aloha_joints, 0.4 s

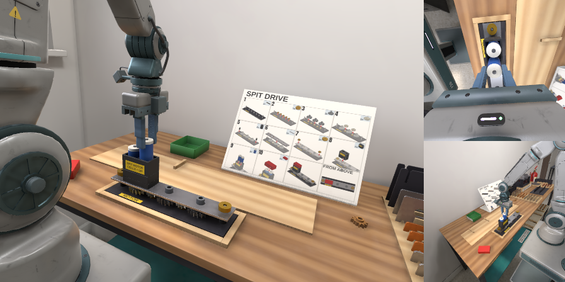R joints -2 4 10 132 -1 44 -77, 392 66 1010, 1 0 -100, 100 0 1, 32. Torso joints 532. Base. Camera -69 -311 1220, 87 38 -32, 43 -90 9
[-0.032, 0.076, 0.172, 2.297, -0.026, 0.763, -1.348, 0.29, 0.532, 0.000, 0.000, 0.000]

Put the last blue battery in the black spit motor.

[-0.034, 0.098, 0.172, 2.310, -0.032, 0.729, -1.342, 0.21, 0.532, 0.000, 0.000, 0.000]
